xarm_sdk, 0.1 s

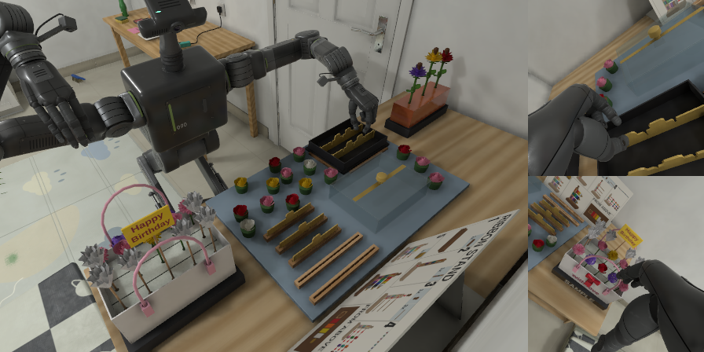R 295 -323 355, 0 0 -100, 99 11 0, 96, tips 15 -12 123, 21 106 124, 4 106 125, -13 107 122, -28 104 102. L 462 421 97, 13 -2 -99, -99 -11 -12, 7, tips 15 -31 125, 16 -63 125, 7 -44 74, -10 -40 66, -21 -39 59. Base. Camera 1013 -340 723, -61 41 -67, 60 80 -6
right.set_servo_cartesian([294.8, -323.2, 354.9, 179.9, 0.2, 96.1])
right.set_gripper_position(850)
right.move_thumb(15.0, -12.1, 123.0)
right.move_index(21.1, 105.7, 124.2)
right.move_middle(4.0, 106.4, 125.3)
right.move_ring(-12.5, 106.7, 121.6)
right.move_little(-28.1, 104.4, 102.2)
left.set_servo_cartesian([461.7, 421.2, 97.3, -172.8, -2.0, -83.7])
left.set_gripper_position(65)
left.move_thumb(15.3, -30.8, 124.7)
left.move_index(15.8, -62.7, 125.1)
left.move_middle(6.6, -43.7, 74.4)
left.move_ring(-9.9, -40.2, 65.9)
left.move_little(-21.1, -39.1, 59.2)
base.move(0.0, 0.0, 0.0)

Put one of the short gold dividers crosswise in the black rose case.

right.set_servo_cartesian([294.6, -323.0, 355.0, 179.9, 0.1, 96.1])
right.move_thumb(14.9, -12.0, 123.1)
right.move_index(21.1, 105.6, 124.3)
right.move_ring(-12.6, 106.7, 121.6)
left.set_servo_cartesian([470.2, 389.0, 108.6, -173.2, -1.7, -83.7])
left.set_gripper_position(64)
left.move_thumb(15.3, -30.7, 124.8)
left.move_index(15.7, -62.7, 125.1)
left.move_middle(6.6, -43.8, 74.6)
left.move_ring(-10.0, -40.2, 65.6)
left.move_little(-21.5, -39.3, 58.6)
